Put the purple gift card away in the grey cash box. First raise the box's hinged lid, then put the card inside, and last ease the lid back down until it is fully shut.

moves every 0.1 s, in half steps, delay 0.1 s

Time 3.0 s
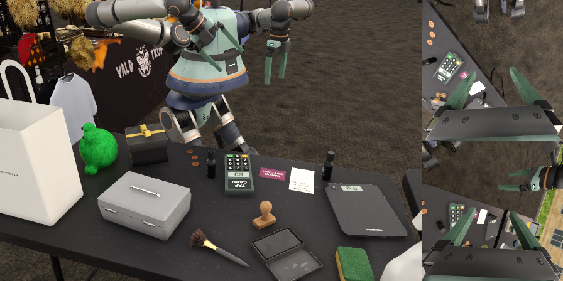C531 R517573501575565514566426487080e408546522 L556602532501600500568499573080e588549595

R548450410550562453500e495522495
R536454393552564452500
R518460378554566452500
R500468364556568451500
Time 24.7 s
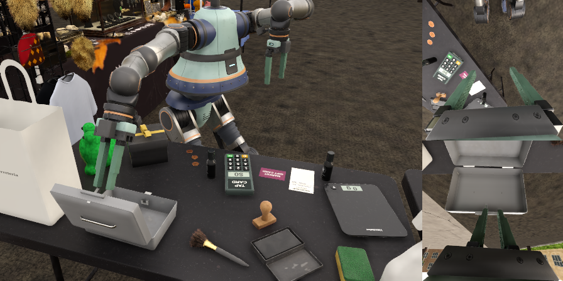C531 R437615389481583448592497461022e449571491 L556602532501600500568499573080e588549595

R498490492
R502484501
R503480514500502500540
R506482534504502499540
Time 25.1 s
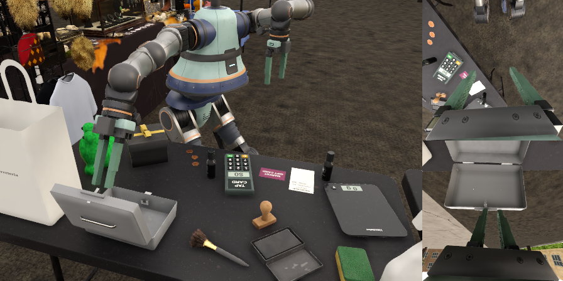C531 R437612389481583448592497461022e453569491 L556602532501600500568499573080e588549595

R509482553508500498540
R512492573513500495539
R510508594519500493500
R512536594523500492500
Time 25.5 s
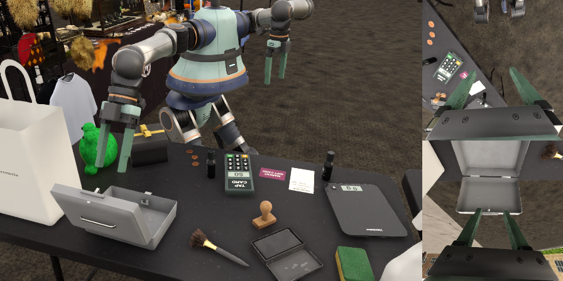C531 R439609404482587455592498460059e431573497 L556602532501600501568499573080e588549595

R514568577526500490500
R515594560530502489500
R514606548530502489500
R514598540528500489500
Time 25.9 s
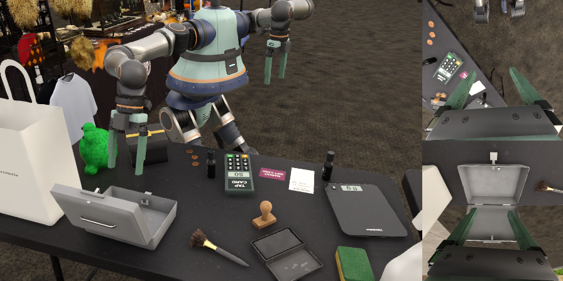C531 R442626418489596473591499459071e425575500 L556602532501600500568499573080e588549595

R511578530523500492500
R507550519515500494500
R502524510
hold
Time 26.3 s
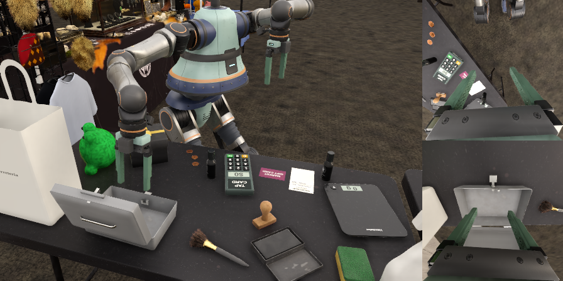C531 R444638422493598484591500459071e427578499 L556602532501600500568499573080e588549595

hold
R502502500
R502514501
R503528503e500498498
R501544506
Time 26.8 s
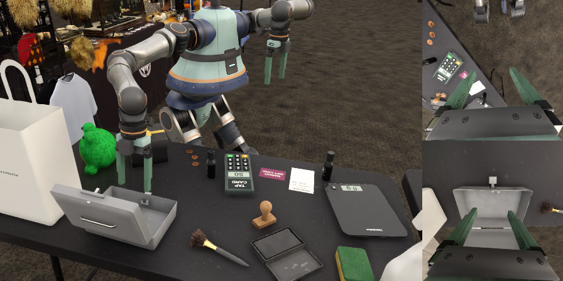C531 R444640422493598484591500459071e427578499 L556602532501600500568499573080e588549595

R502556508
R503556514
R506544517
R510524526
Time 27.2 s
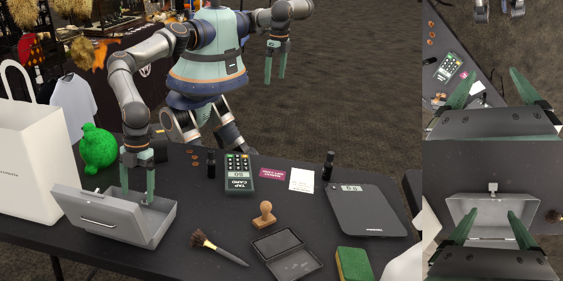C531 R445651424493598484591500459071e426579500 L556602532501600500568499573080e588549595

R514508532
R516502531
R518502533502500500500
R520502532
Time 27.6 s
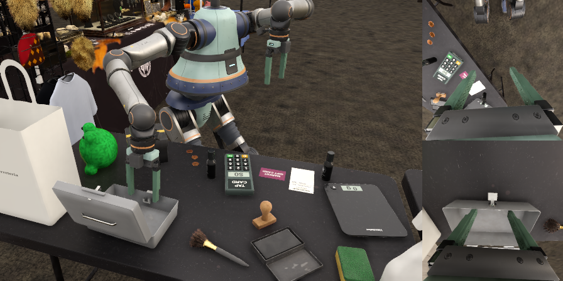C531 R448653430493598483591500459071e422577503 L556602532501600500568499573080e588549595

R522500530
R522500530
R521498526502500500500
R512488514
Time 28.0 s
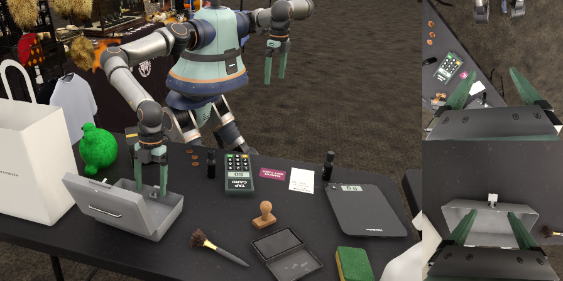C531 R452653436493598484591500459071e420576504 L556602532501600500568499573080e588549595

R506472501
R500448492
R498432490
R496436493
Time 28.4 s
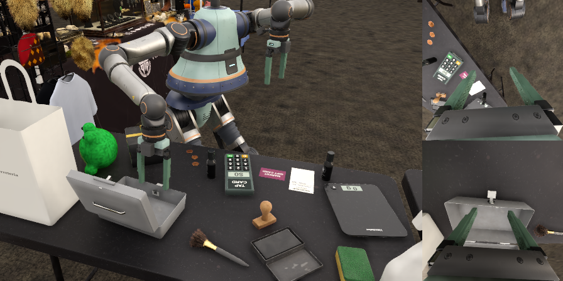C531 R454645437493598484591500459071e419574504 L556602532501600500568499573080e588549595

R499452496
R500476498
hold
hold
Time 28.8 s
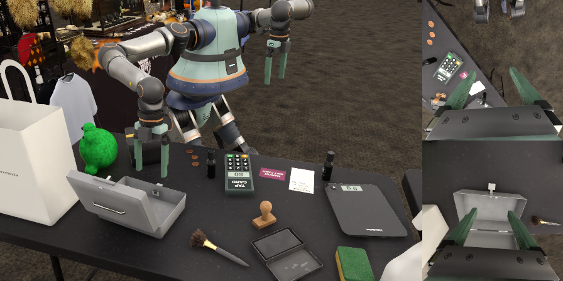C531 R453637436493599484591500459071e419573505 L556602532501600500568499573080e588549595

hold
hold
R500488502500500500476 L503500505
R503474503 L506500509
R511454510500498500500 L509500512
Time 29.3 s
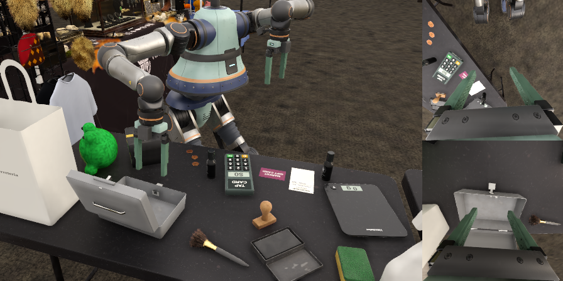C531 R454634436493599484591500459062e419573505 L557602533501600500568499573080e589549596

R522446515502498500500 L510500514
R548454521504498499507 L510500516
R575470527506496499500 L510500516
R590486532504496499500 L512500518
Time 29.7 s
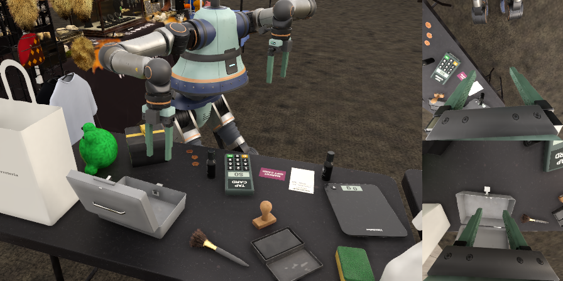C531 R464625441494599487592500461047e422574502 L559602537501600500568499573080e592548599

R601494535504496499500 L513500519
R605498536504496499500e553512471 L513500519
R605498534506496499500 L513500519
R605498534506496499500 L515500521
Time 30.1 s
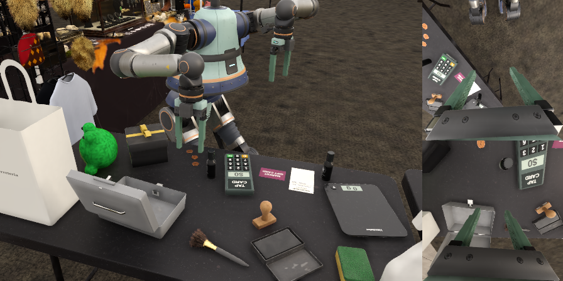C531 R487624448496599490593501464060e434577496 L562602541501600500568499573080e596549603

R605498534503496497500 L516500523
R607498534503496497500 L516500523
R605498534505496497500 L513500521
R605498536 L513500521
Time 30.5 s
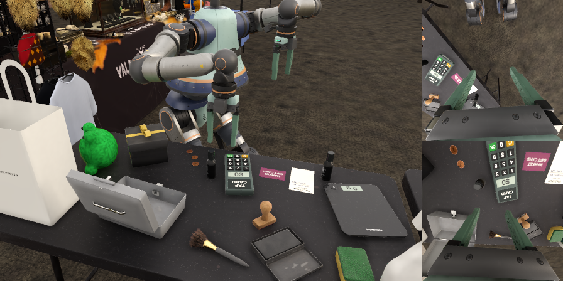C531 R510624456497600494594500467060e451580491 L565602546501600500568499573080e600549607

R603500535504496499500 L515500521
R601512533504496499500 L515500521
R593528529503496497500e577508502 L513500521
R582552525503498497500e562516508 L513500521
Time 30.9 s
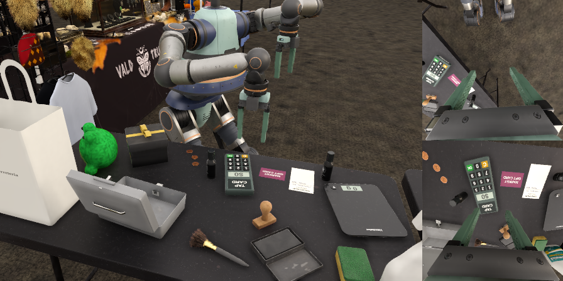C531 R532627463498600497595501469060e469582491 L568602550501600500568499573080e603549612

R572570524503498497500e558526511 L513500519
R565580521503496497500e553530514 L512500518
R560578520 L512500516
R549564517501498498500 L510500516
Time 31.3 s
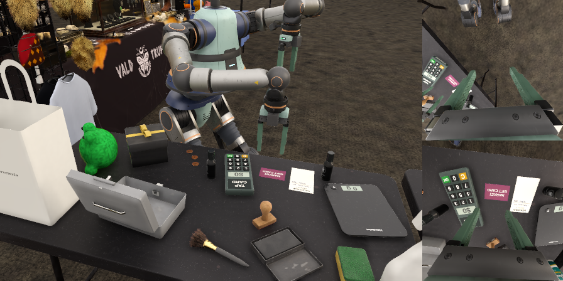C531 R545641467499600499596500471060e478586493 L571602554501600500568499573080e605549615

R533544510 L510500514
R517524504 L509500512
R507510502 L507500511
R502502500 L504500507
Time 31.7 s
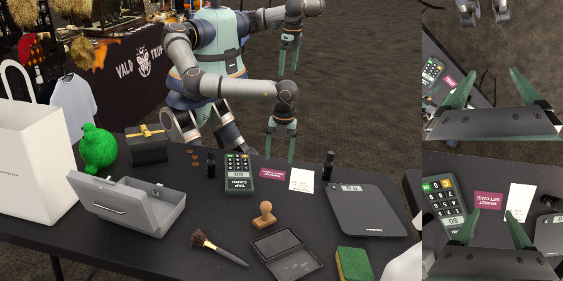C531 R551650469500600500596500471060e486591496 L573602557500600500568499573080e607550619

hold
hold
R499510502502500500496
R496526507
R490544511
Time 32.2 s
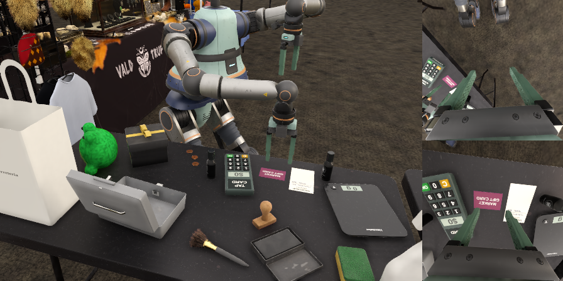C531 R551652469500600500596500471056e485592496 L573602558500600500568499573080e607550619

R487554513
R490550511500502500500
R493540506
R497526503
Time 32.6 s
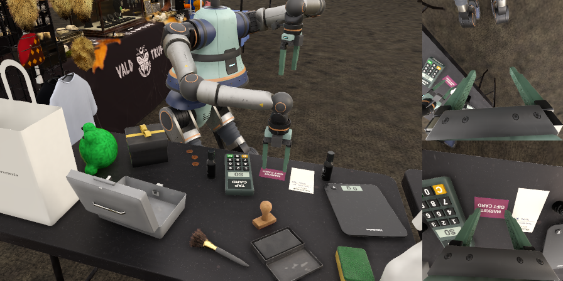C531 R549662472500600500596500470056e483597497 L573602558501600501568499573080e607550619

R499516502
R500508500
R500504500
hold
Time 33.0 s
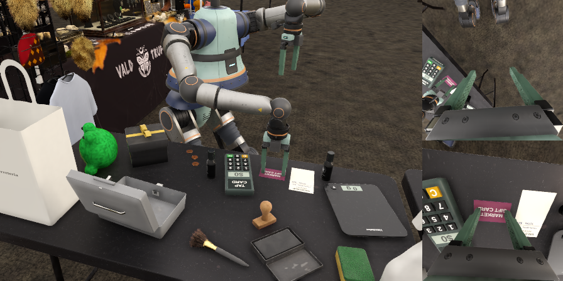C531 R549665472500600500596500470056e483598498 L573602558501600500568499573080e607550619

hold
R500506502500496500500
R501508504500490500500
R502508508500480500500
R503510514500472500500
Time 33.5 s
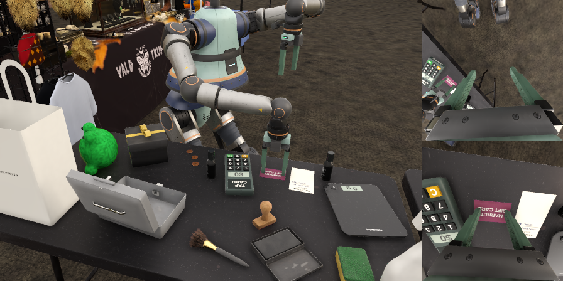C531 R549665473499600500597501475056e484598498 L573602558501600500568499573080e607550619

R502510518500466498500
R502510518500462498500e493498496
R502510518500462500500
R502510518500462500500
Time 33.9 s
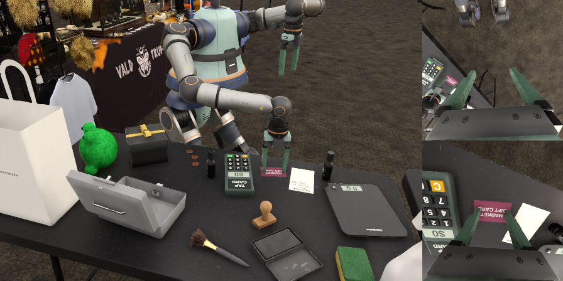C531 R550665476500600500600500501056e483597497 L573602558501600500568499573080e607550619

R505510519500460500500
R505510519500460500500
R505510519500460500500
R502510518502460500500
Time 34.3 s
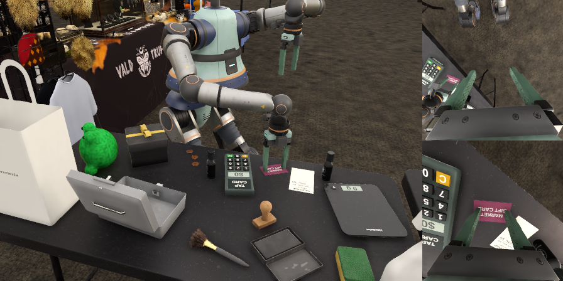C531 R551665480499600499596501529056e483597497 L573602558501600500568499573080e607550619

R502510518502460500500
R502510518500460500500
R503510520500460500500
R503510520500460500500
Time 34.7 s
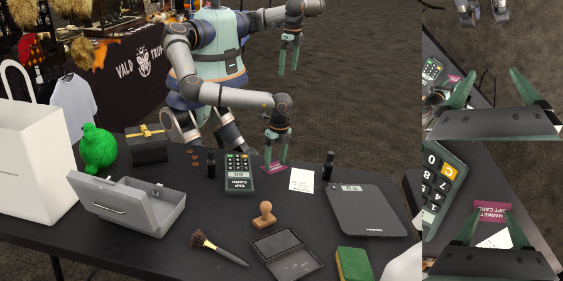C531 R552665483500600499583501556056e483597497 L573602558501600500568499573080e607550619

R503510520500462500500
R502510518500462500500
R502510518500460502500
R502510518500460502500e502494500
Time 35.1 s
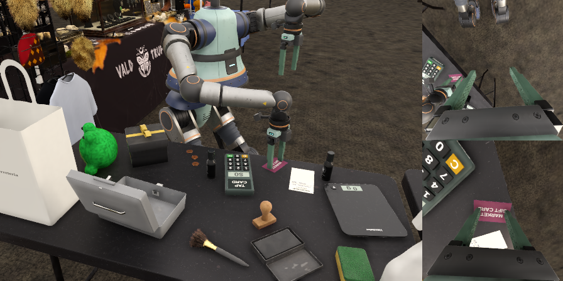C531 R553665487500600499564501576056e484597497 L573602558501600500568499573080e607550619

R503510520500460502500
R503510520500462500500
R503510522500466500500
R501510520500470502500
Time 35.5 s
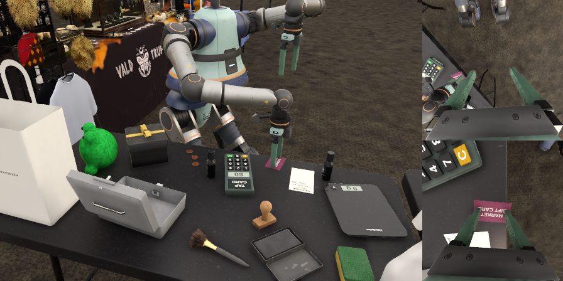C531 R555665491501600499540500592056e484596497 L573602558501600500568499573080e607550619

R500510516500480502500
R501510512500490502500
R500510510
R500510508
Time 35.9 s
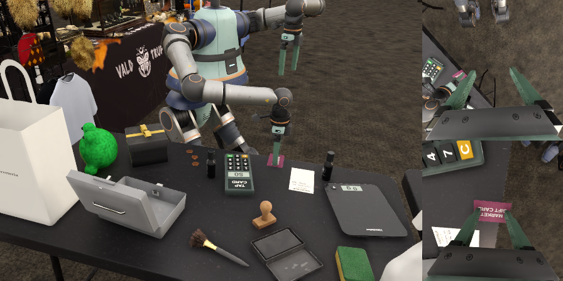C531 R555665494500600500529500596056e485596498 L573602558501600500568499573080e607550619

hold
hold
hold
R499500502
R499490502500502500513
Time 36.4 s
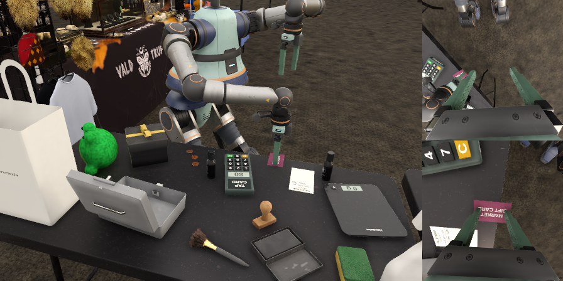C531 R555665494500600500529500596056e485596498 L573602558501600500568499573080e607550619

R501486504500514500500
R501488506500532500500
R504494507500552500500
R505498511502568500500
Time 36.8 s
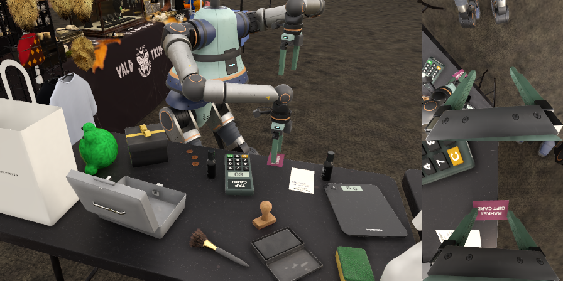C531 R556662495500600500550501587069e485596498 L573602558501600501568499573080e607550619

R506498515502584500500
R505498513500592500500e503504503
R505498513500596500500
R506500515502594500500
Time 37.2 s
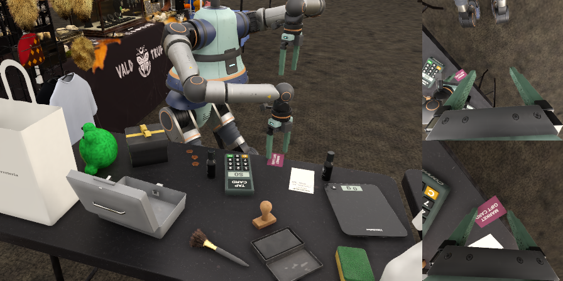C531 R557662498499600500593501538069e487598499 L573602558501600501568499573080e607550619

R506504515501590498500
R505504511500578498500
R504504509500562500500
R504506507502544500500
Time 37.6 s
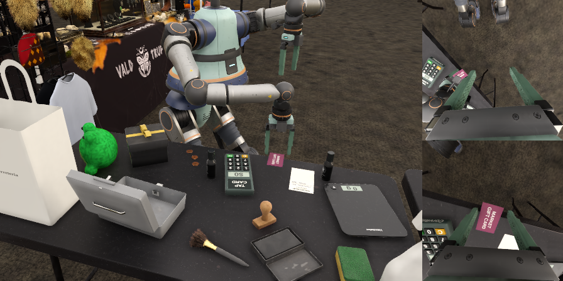C531 R558663501500600500598500480069e487602501 L573602558501600501568499573080e607550619

R501510504502522500500
R500512500500508500500
R500512500
R500510500
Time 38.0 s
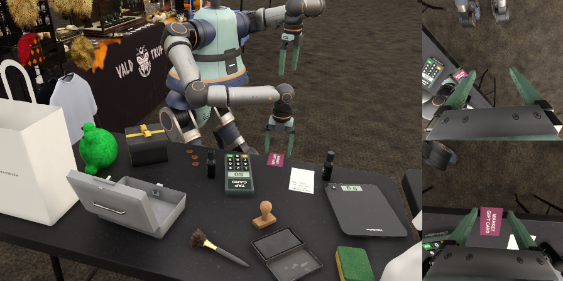C531 R558665502500600500595500470069e488603501 L573602558501600501568499573080e607550619

R500508500
hold
R500502500
hold
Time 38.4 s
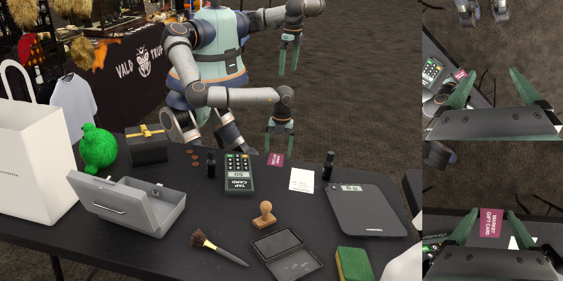C531 R558666502500600500595500470069e488604502 L573602558501600501568499573080e607550619

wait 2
R500500500500500500497
hold
R500500500500500500497
hold
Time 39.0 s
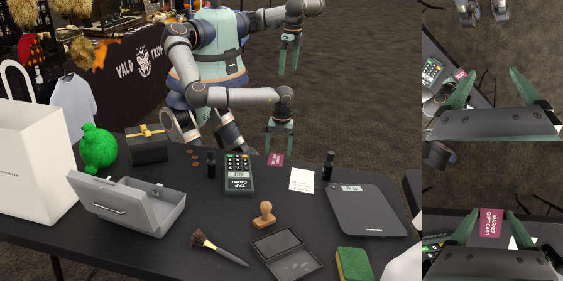C531 R558666502500600500595500470063e488604502 L573602558501600501568499573080e607550619

R500500500500500500497
hold
R500500500500500500497
hold
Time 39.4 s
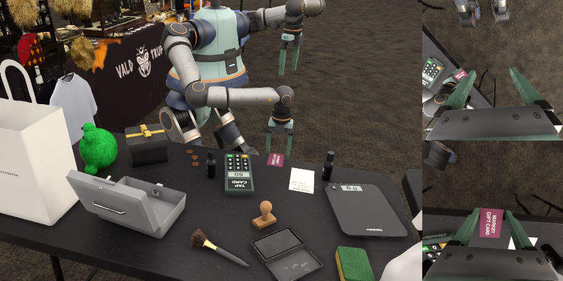C531 R558666502500600500595500470057e488604502 L573602558501600501568499573080e607550619

R500500500500500500497
hold
R500500500500500500497
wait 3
R500490500
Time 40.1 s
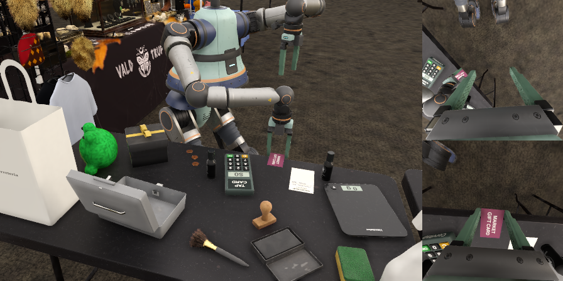C531 R558666502500600500595500470053e488604502 L573602558501600501568499573080e607550619

R497478497500498500500
R485458489500496500500e486476483
R471438482500494500500
R457426475500490500500
